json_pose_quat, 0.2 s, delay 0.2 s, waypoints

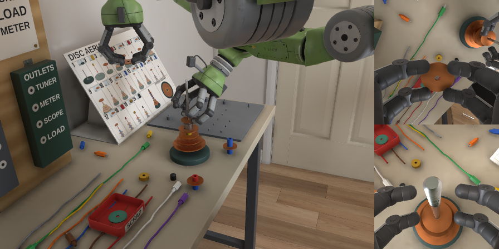R 596 -53 126, 21 67 -71, 95 -30 0, 41, tips 18 -29 131, 18 28 131, -18 28 131, -18 -29 131. L 655 56 280, 0 0 -100, -56 -83 0, 18, tips 18 18 131, 18 -15 131, -18 -14 131, -18 15 130. Base. Camera -74 488 520, 69 -57 -44, -65 -76 -4
{"right": {"position": [0.596, -0.053, 0.126], "rotation": [0.226, -0.744, -0.548, -0.308], "gripper": 0.041, "thumb": [0.018, -0.029, 0.131], "index": [0.018, 0.028, 0.131], "middle": [-0.018, 0.028, 0.131], "ring": [-0.018, -0.029, 0.131]}, "left": {"position": [0.655, 0.056, 0.280], "rotation": [0.002, 0.956, -0.295, 0.000], "gripper": 0.018, "thumb": [0.018, 0.018, 0.131], "index": [0.018, -0.015, 0.131], "middle": [-0.018, -0.014, 0.131], "ring": [-0.018, 0.015, 0.130]}, "base": [0.000, 0.000, 0.000]}

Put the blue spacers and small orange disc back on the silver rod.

{"right": {"position": [0.593, -0.065, 0.126], "rotation": [0.225, -0.746, -0.546, -0.307], "gripper": 0.040, "ring": [-0.018, -0.028, 0.131]}, "left": {"position": [0.654, 0.056, 0.280], "rotation": [-0.001, 0.958, -0.288, 0.001], "gripper": 0.003, "thumb": [0.018, 0.015, 0.129], "index": [0.018, -0.009, 0.129], "middle": [-0.018, -0.009, 0.128], "ring": [-0.018, 0.010, 0.128]}}
